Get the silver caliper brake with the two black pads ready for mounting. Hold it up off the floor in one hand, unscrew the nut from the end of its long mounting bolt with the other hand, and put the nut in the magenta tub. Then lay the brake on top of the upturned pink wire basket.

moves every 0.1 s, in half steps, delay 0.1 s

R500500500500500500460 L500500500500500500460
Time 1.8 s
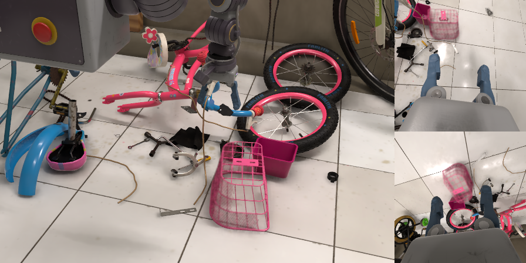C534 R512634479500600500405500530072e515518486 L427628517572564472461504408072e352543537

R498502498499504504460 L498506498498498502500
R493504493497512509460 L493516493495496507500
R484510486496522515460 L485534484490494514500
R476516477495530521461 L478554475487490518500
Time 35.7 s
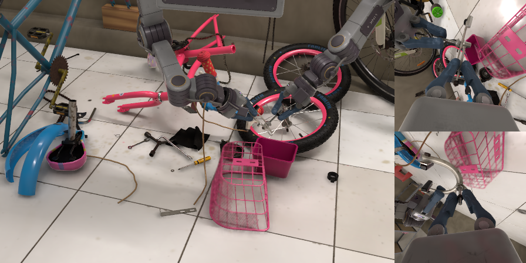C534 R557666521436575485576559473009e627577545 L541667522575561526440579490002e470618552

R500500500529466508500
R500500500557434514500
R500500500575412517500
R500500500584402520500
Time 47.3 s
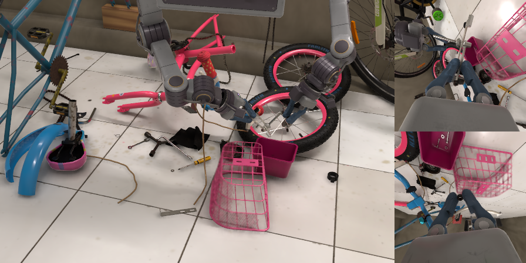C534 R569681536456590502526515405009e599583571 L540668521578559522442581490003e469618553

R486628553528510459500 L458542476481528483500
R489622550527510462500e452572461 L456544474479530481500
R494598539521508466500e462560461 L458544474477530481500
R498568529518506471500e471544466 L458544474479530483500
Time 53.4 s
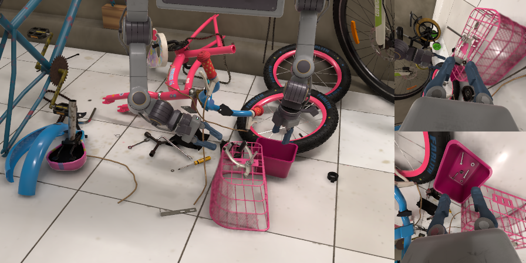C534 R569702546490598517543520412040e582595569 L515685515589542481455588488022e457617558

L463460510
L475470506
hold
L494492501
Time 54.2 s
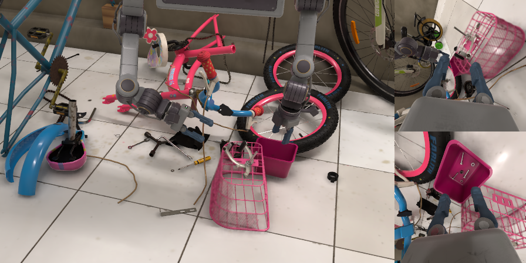C534 R569702546490598517543520412040e582595569 L508678517589542481455589487040e452614565

hold
hold
hold
hold
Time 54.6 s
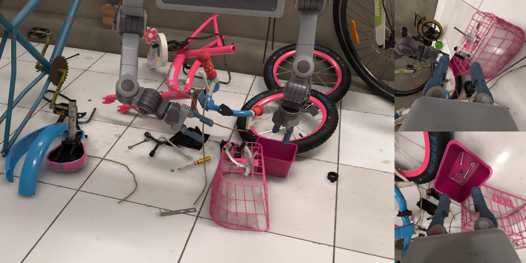C534 R569702546490598517543520412040e582595569 L508678517589542481455589487040e452614565

hold
hold
hold
hold
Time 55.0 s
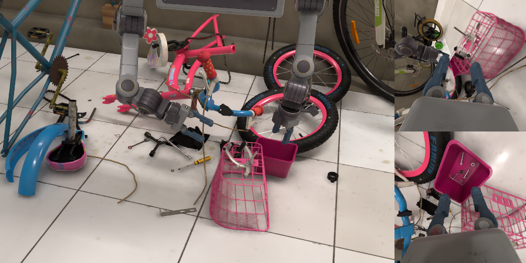C534 R569702546490598517543520412040e582595569 L508678517589542481455589487040e452614565

done
